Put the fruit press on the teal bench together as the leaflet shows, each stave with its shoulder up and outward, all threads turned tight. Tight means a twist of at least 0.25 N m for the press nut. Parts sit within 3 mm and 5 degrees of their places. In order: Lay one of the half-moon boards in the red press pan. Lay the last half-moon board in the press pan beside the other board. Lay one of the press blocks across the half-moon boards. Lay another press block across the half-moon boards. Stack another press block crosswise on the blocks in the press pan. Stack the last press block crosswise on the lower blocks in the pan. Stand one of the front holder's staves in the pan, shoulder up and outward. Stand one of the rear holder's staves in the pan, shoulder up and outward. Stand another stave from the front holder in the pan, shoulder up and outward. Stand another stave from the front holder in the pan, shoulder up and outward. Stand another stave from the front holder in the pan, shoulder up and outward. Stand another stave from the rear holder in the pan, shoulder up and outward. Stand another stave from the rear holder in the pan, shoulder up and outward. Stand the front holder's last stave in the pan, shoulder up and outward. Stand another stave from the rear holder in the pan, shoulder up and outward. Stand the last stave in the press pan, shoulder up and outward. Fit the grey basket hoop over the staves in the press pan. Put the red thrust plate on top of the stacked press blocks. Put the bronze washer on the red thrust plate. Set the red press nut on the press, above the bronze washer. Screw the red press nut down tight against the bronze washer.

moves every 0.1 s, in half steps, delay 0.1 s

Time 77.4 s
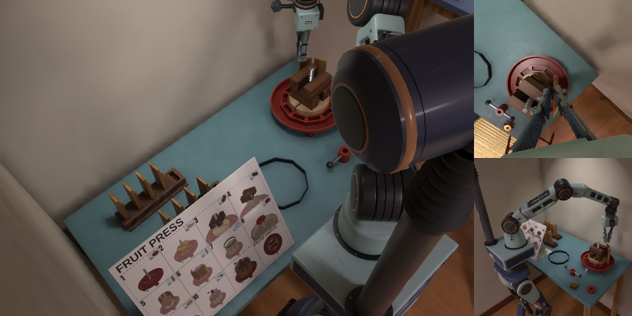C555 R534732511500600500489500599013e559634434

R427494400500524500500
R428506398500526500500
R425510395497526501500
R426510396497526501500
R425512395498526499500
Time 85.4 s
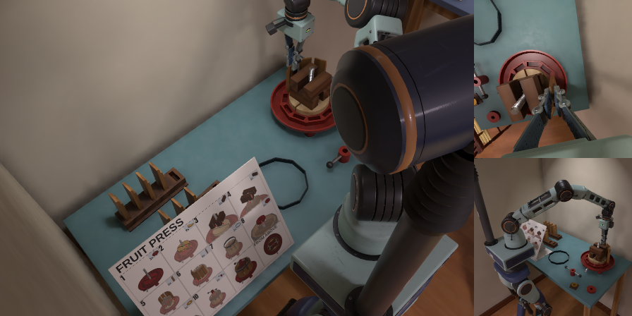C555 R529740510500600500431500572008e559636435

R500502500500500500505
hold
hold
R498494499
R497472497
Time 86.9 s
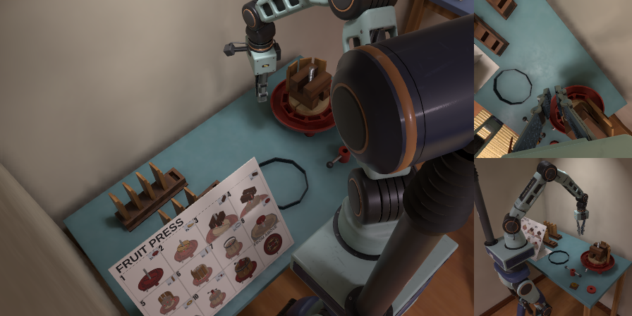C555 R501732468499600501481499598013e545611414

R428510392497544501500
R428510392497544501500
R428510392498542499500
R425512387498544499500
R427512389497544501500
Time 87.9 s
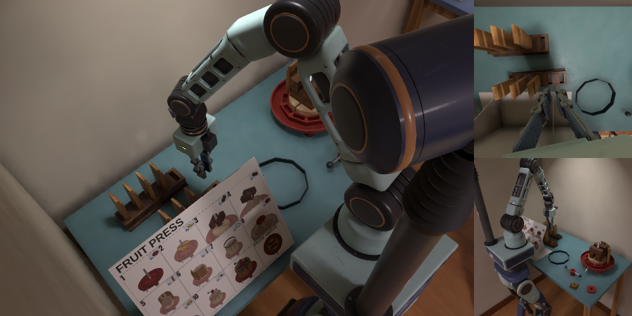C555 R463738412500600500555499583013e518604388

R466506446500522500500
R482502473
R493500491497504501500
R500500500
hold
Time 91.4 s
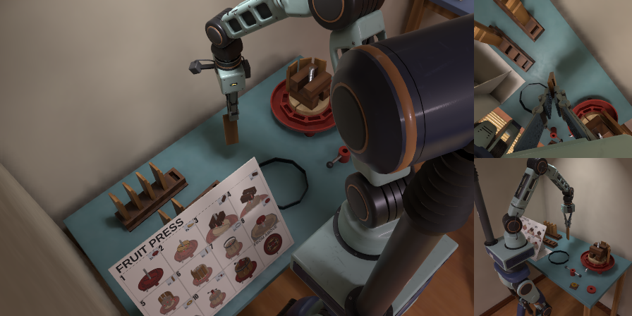C555 R485725451500600499469501595008e536604401

R565504610504434501500
R566504612504432501500
R565506612502434501500
R565506612503432499500
R563506611502434501500
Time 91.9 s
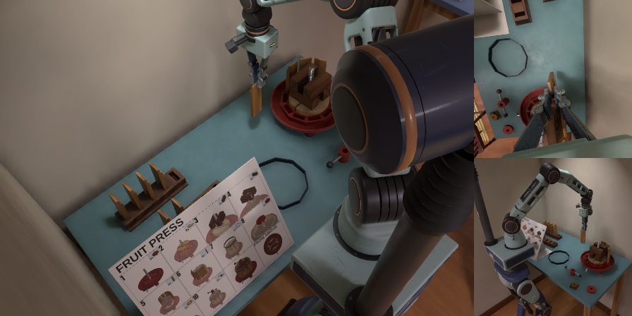C555 R503726481499600499420500560008e547614417

R565508604504438501500
R564518584504448501500
R554526551504466499500
R540530518503484499500e527520514
R521522501
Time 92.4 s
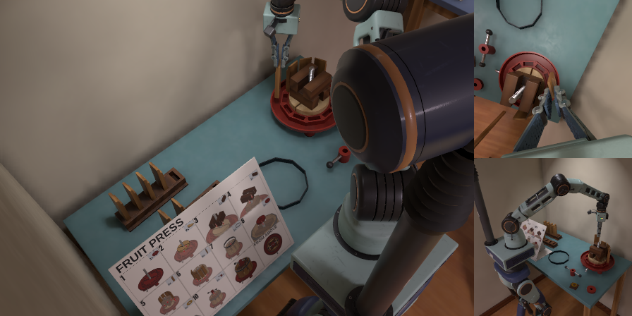C555 R519731503499600500402499518008e556628430

R508510496
hold
hold
hold
R511502498
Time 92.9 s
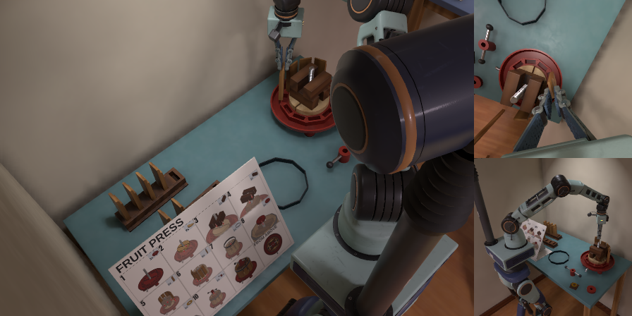C555 R521733502500600500401500517008e559629431

R523504495
R518508498
R505510498
R498516499
R500520500
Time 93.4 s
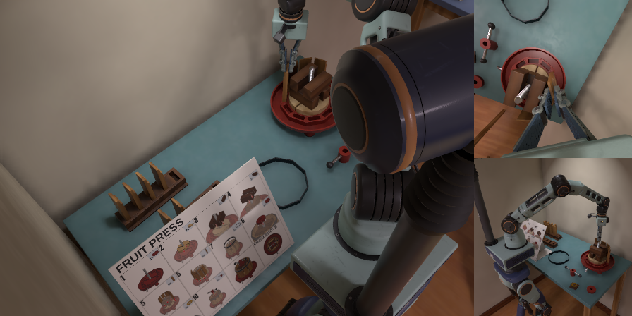C555 R524735502499600500401499517008e561629430

R500522500
R498520499501500498500
R498514499
R497508501
R500504500
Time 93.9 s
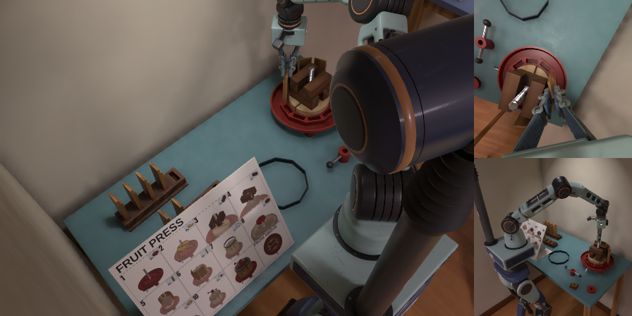C555 R524740502501600500402501517008e560631432

R500502500
hold
hold
R500502500500500500510
R500502500500502500505
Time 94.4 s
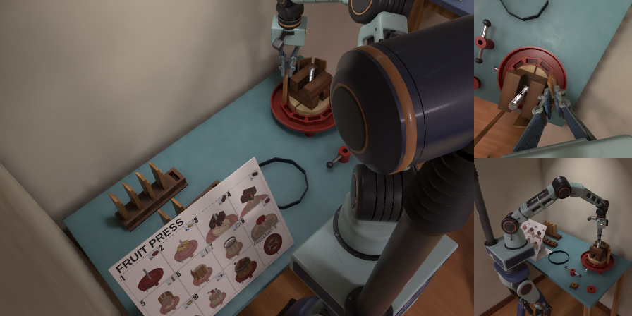C555 R524740502501600500402500517008e560631432

hold
R500500500500500500500
R498488499
R498464499
R486450480500494500500
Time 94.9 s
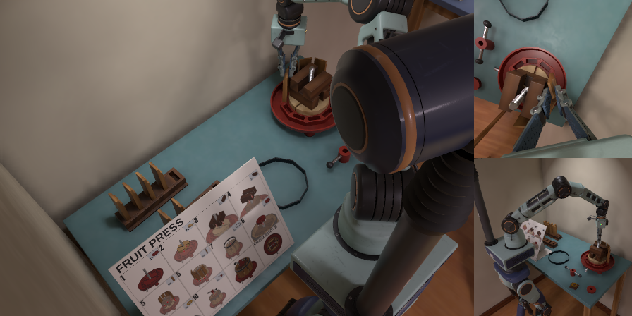C555 R523738501500600500402501518013e559631432

R465452449500486500500
R444468425500480500500
R432490410498476499500
R428506403498476499500
R428510398498474499500
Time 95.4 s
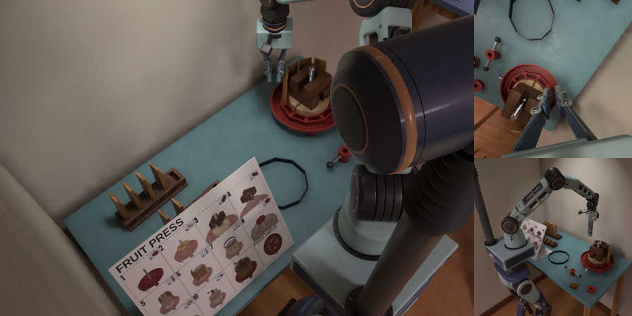C555 R511730484501600500400501502013e557620423

R429508401499474502500
R428508403499474502500
R427510400497474501500
R425510399498474499500
R427510400498474499500
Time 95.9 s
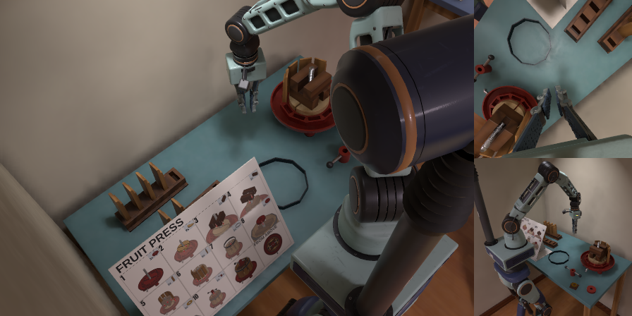C555 R492733458500600500402500478013e549612416

R429510401497476501500
R429510401499476502500
R429508401500474500500
R427508400500474500500
R427510400497474501500
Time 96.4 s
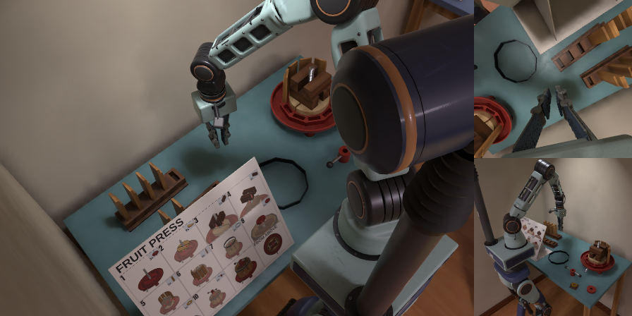C555 R472736431501600501411501455013e537610410

R429510401497474501500
R431510401499474502500
R429510401500474500500
R431510406500476500500
R441508420499480502500
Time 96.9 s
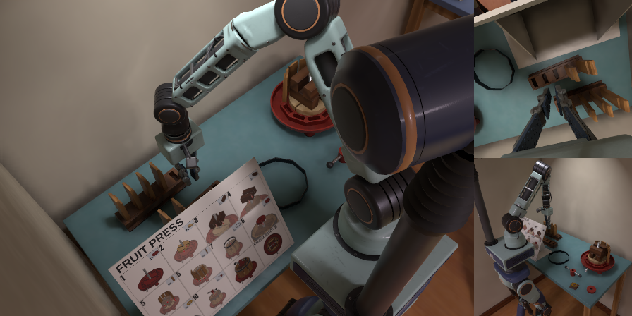C555 R455738407501600501422501437013e522613406

R460506444499486502500
R476502466497492501500
hold
hold
hold
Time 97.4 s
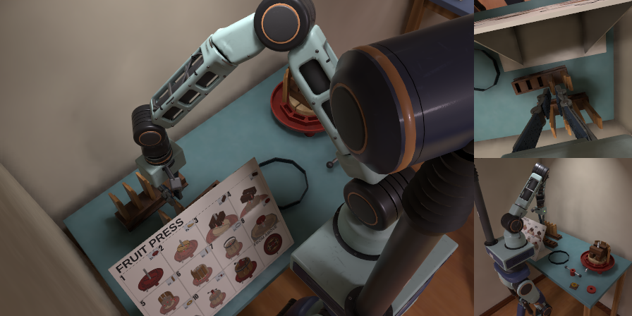C555 R444739393500600500430500428013e513616403

R500500500
R500508500500500500509
R500524500
R500534500
R500534500
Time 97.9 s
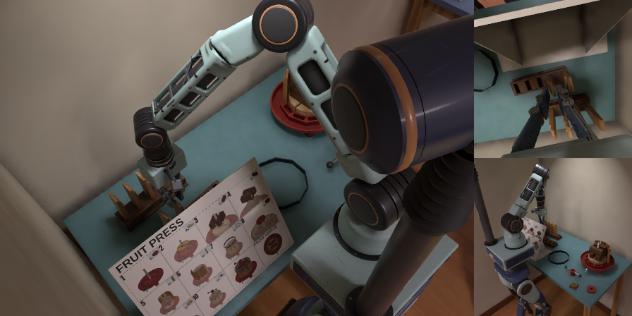C555 R445743393500600500430500428022e512617404

R500526500
hold
hold
hold
hold
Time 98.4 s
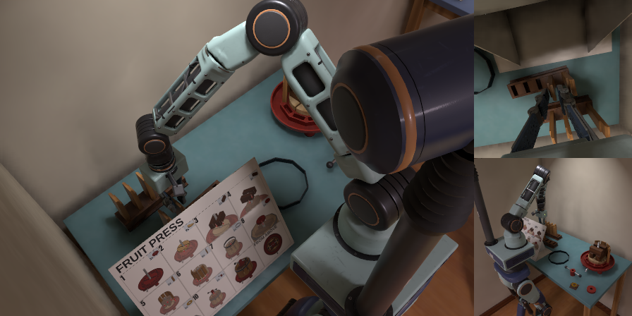C555 R445747393500600500430500428022e510620405

R500500500500500500478
hold
hold
hold
hold
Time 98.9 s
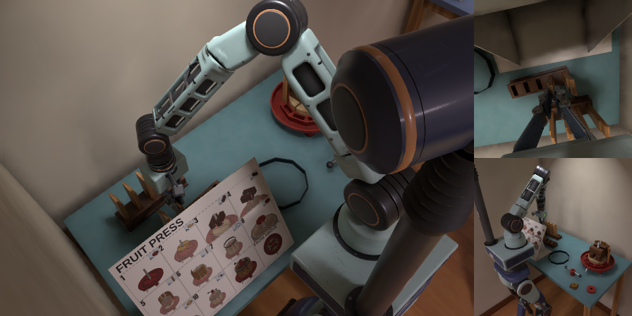C555 R445747393500600500430500428008e510620405

hold
R500496500
R500474500
R500446500
R501422503500502500500
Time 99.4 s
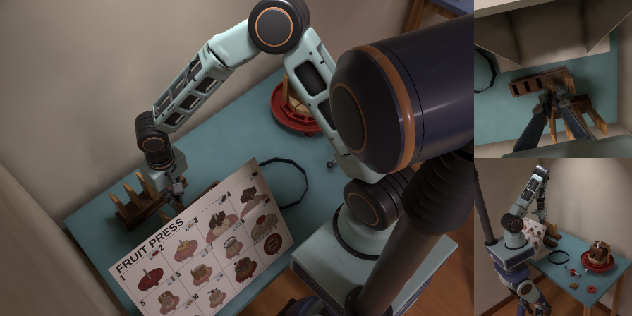C555 R445743393500600500430500428008e511619404

R506408508500508500500
R519408526500526500500
R535418544500546500500
R552444563499568497500
R563474575499582497500
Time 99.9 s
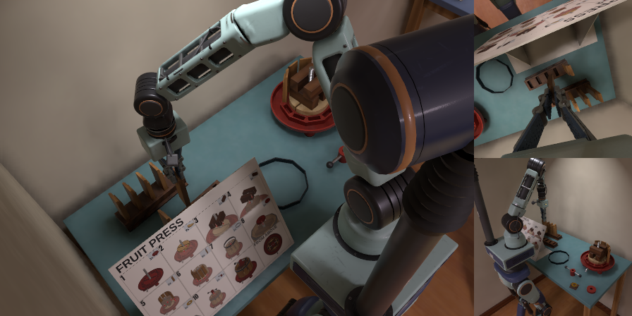C555 R450721400499600500415499448008e524607398

R566496583499588497500
R569506586501590498500
R568508583501590498500
R569508581500592500500
R567508581500588500500
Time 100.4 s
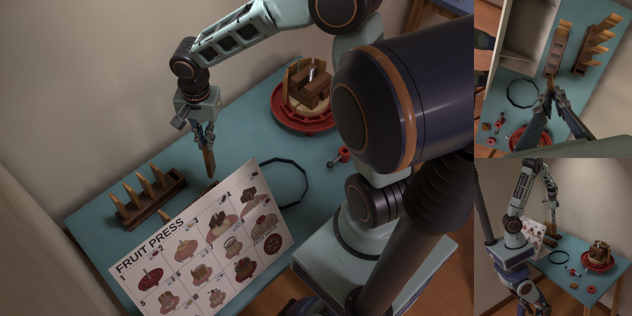C555 R468720422500600500404500529008e535601395

R568510583501588498500
R570510584501590498500
R570508584501592498500
R567508581503590499500
R569510581503588499500
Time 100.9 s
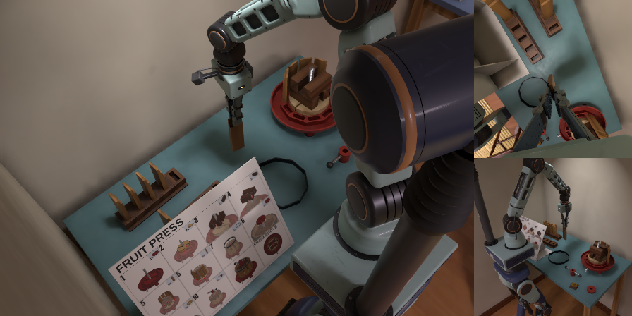C555 R485722442500600500451500587008e539601396

R568510583502590501500
R568508583500588500500
R569508581500590500500
R571508582502592501500
R569508581502588501500
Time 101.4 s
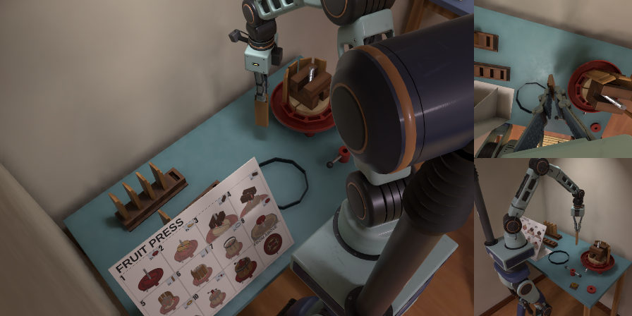C555 R505725466500600500541500591008e540604403

R567510581502586501500e508526539
R564518571500574500500
R560526557500556500500
R547530540502532501500
R529528521
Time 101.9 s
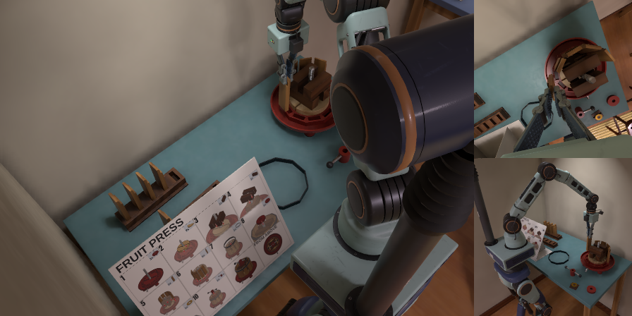C555 R523730485500600500589500546008e542612413

R514516507503502499500
hold
hold
hold
R500506500498500499500
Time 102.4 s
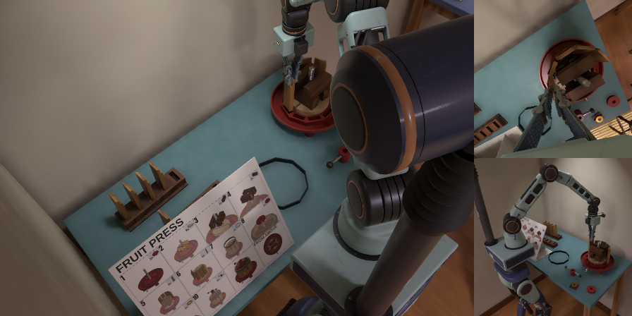C555 R525733487500600501590499544008e543613416

R497512501
R497518501
R498520499
R500522500501500498500
R498520499
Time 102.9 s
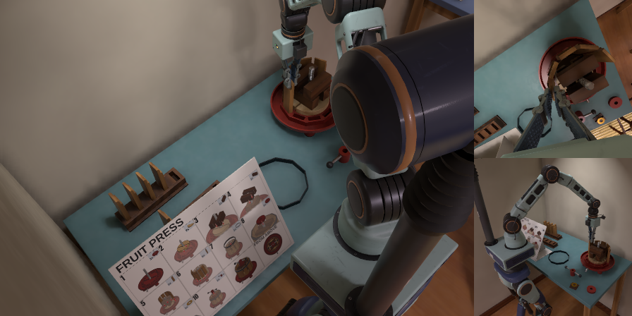C555 R525737487500600501590499544008e542615418

R498516499
R501510498
hold
hold
hold
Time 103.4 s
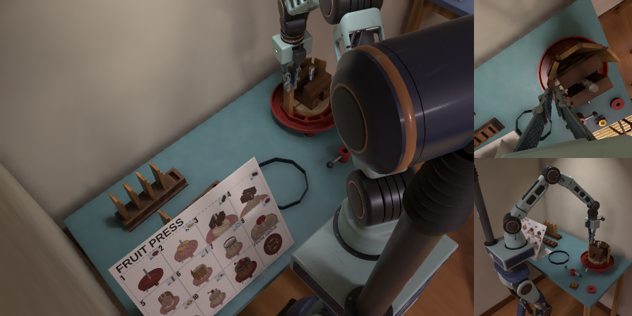C555 R525740487501600501590499544008e541617419

hold
R498502499
hold
hold
R501502498
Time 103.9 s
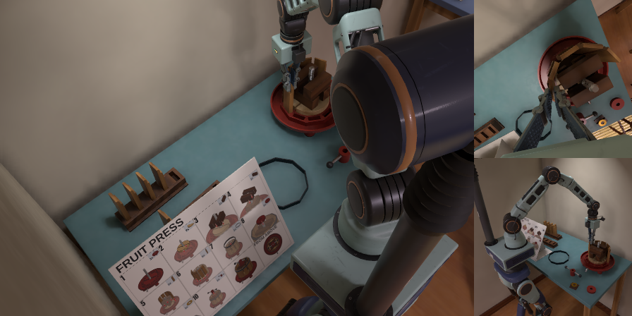C555 R525740487501600501590498544008e541617419

hold
hold
R500502500500500500510
R500502500500500500505
hold
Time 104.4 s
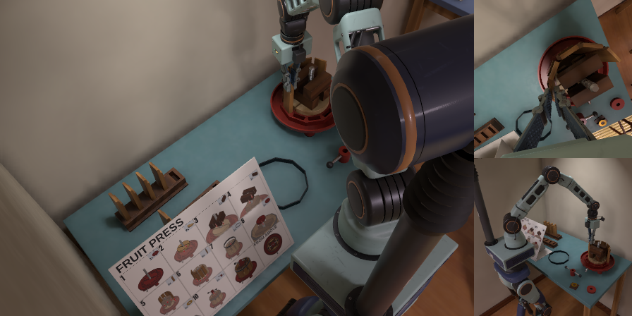C555 R525740487501600502590498544009e541617419

hold
R500496500
R498476499
R495452496
R472438482500498500500
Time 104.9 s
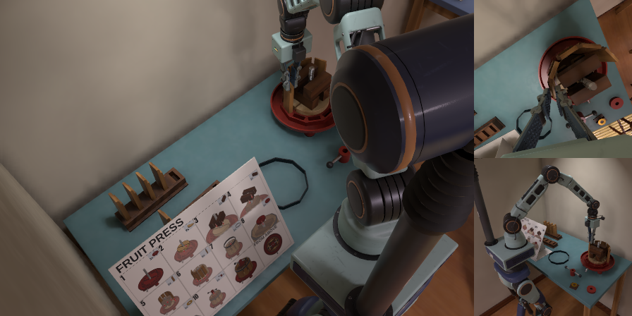C555 R525737487501600501590499544013e541616418

R446440466498496499500
R420468451498492499500
R407498440498492499500
R400512435500492500500
R397514432500490500500
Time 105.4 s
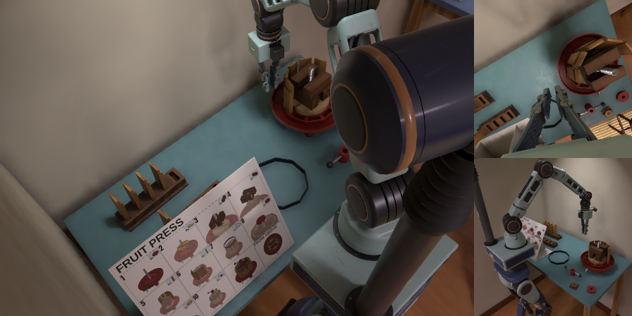C555 R509728477501600501588499548013e536609409

R397514432500490500500
R401514433497490501500
R399514433497490501500
R396516434499490502500
R398514434499490502500
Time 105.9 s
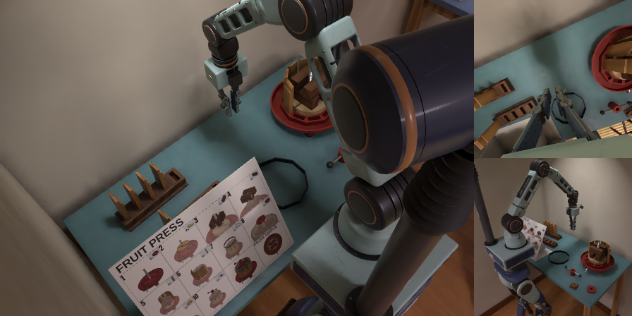C555 R479732457501600501583499556013e524610403

R399514433499490502500
R399514433499490502500
R396514434499490502500
R400514435500492500500
R399516433499490502500
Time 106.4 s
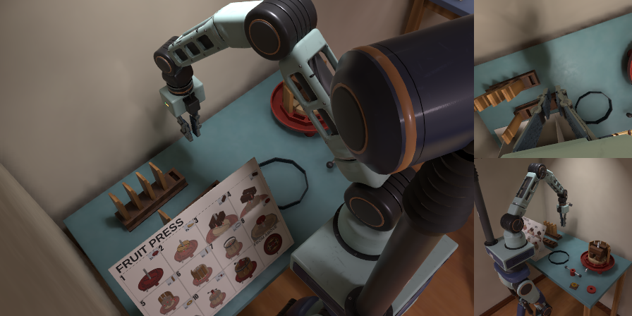C555 R451736439501600500577499564013e511614398

R402514436499490502500
R409512440499492502500
R428510451499494502500
R454508469499496502500
R476504485
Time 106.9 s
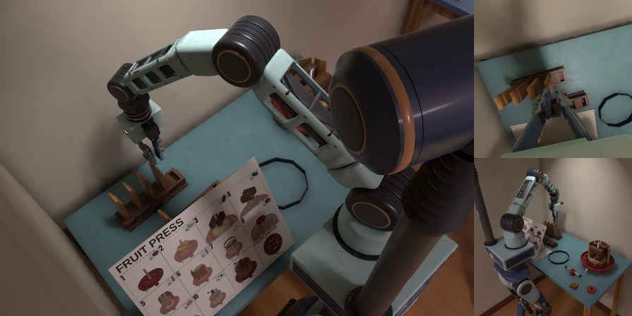C555 R428739424501600500572500569013e496623393

hold
hold
hold
hold
R499514502500500500509
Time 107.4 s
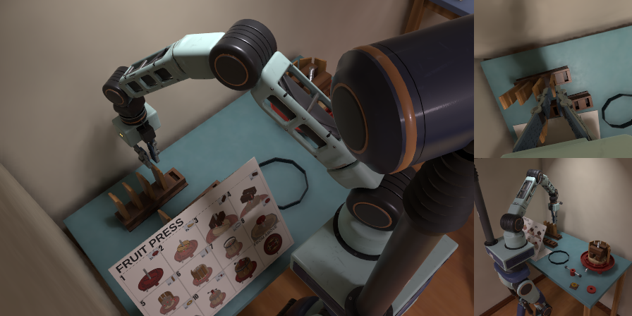C555 R426739422500600500572500569013e495625392

R499528502
R499536502
R499530502
R499516502
R500506500
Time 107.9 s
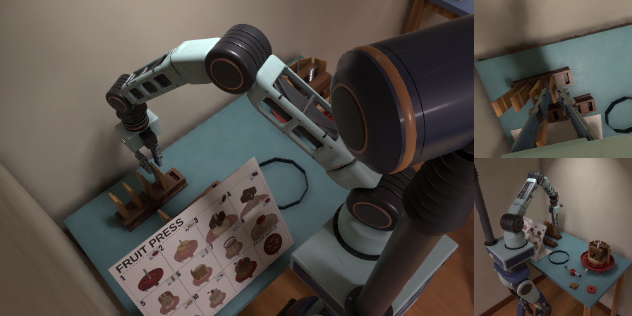C555 R426746423500600500572500569022e493628393

hold
hold
R500500500500500500478
hold
hold
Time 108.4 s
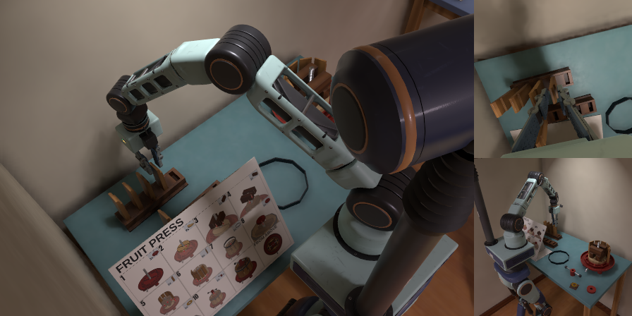C555 R426746423500600500572500569020e493628394

hold
hold
hold
R500494500
R500472500
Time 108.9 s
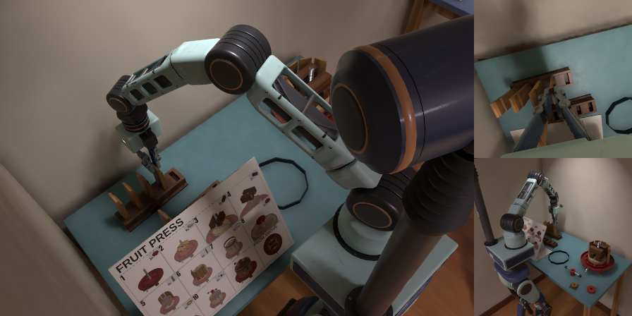C555 R426746423500600500572500569008e493628394

R502446501
R511422506
R524410515
R552416533500504500500
R578432551500506500500
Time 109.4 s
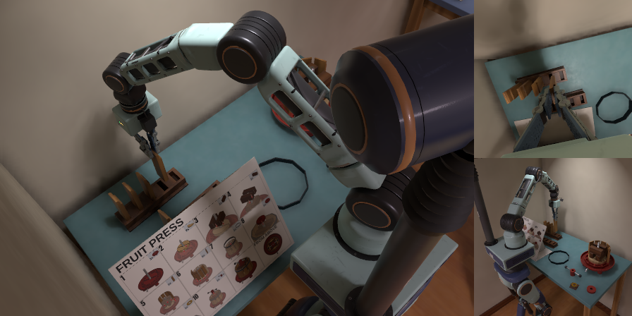C555 R429729425499600500572500569008e499620391

R595450561499506497500
R604460566499506497500
R605466564501508498500
R606466565501508498500
R606464567501506498500
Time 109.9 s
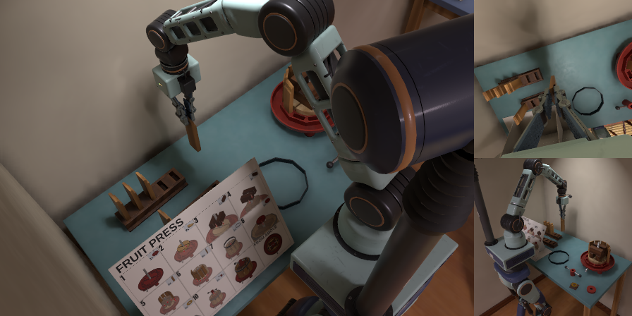C555 R456716442499600501577500564008e516608393

R606466567499506497500
R608464568499508497500
R606466565500508500500
R608464566502508501500
R606464565501506498500
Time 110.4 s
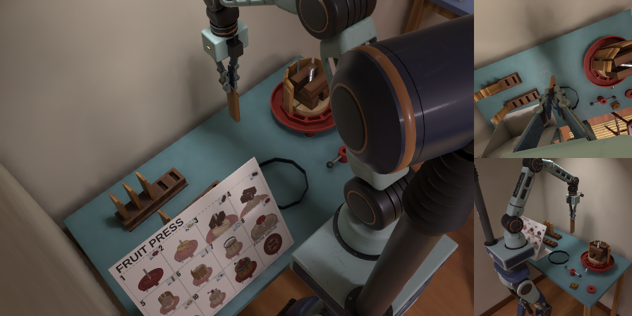C555 R482708458499600500580500560008e531602394

R604464566501506498500
R606466567501508498500
R606466567501508498500
R606466567501508498500
R606466567501506498500
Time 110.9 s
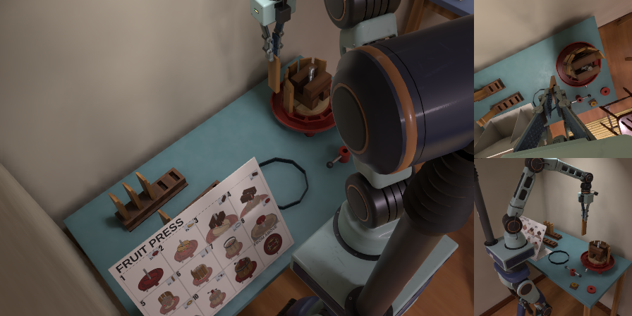C555 R514697477500600500585500553008e540601397

R606468565501506498500
R608474566500508500500
R608484568502508501500
R610506568503508499500
R603530564501506498500e540540554
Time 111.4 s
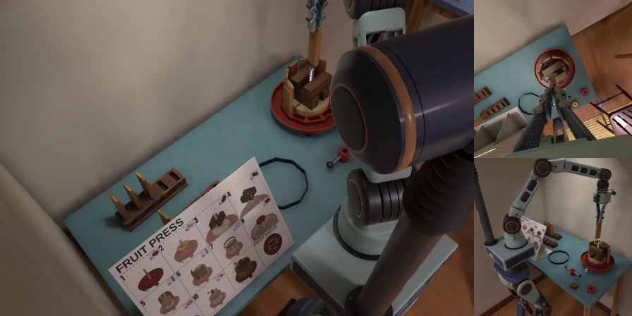C555 R543690495500600500588500548008e548606407

R583566553501506498500
R568596541
R542616525503504499500
R523624514
R503614503
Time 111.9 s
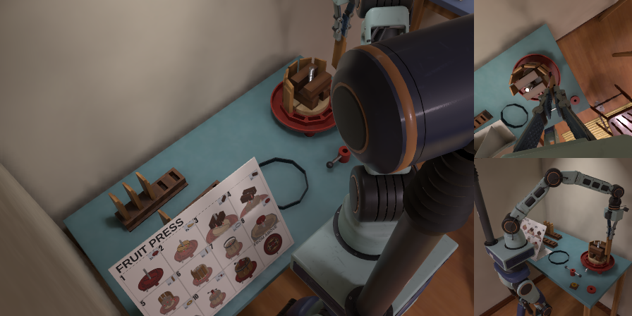C555 R562713506500600500590500544008e556618422

R492598497
R480570491502500501500
R477542488
R484518490
hold
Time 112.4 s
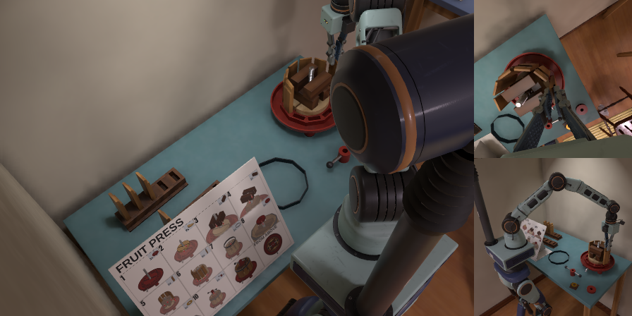C555 R559733505500600501590499544008e555623427

hold
hold
hold
R496504499
R494510500
